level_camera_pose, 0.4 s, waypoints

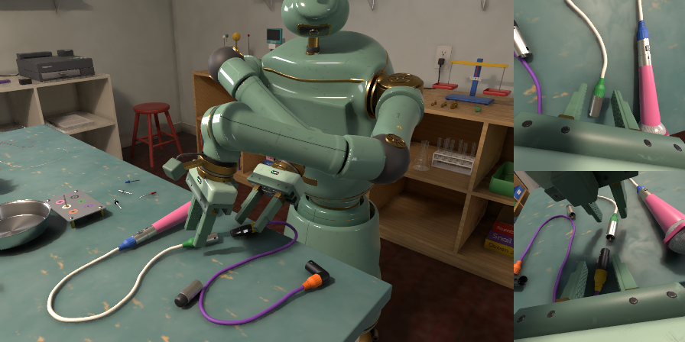R -14 386 651, -56 54 -63, -73 5 69, 40. L -113 378 600, -33 95 -2, -44 -13 89, 40. Camera 412, 0 39 92, 100 0 0
R496596413444554437427505569040 L472594400467595498456487589040

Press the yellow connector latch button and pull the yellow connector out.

R503583425444554437428505569040 L481578399467595498456487589040
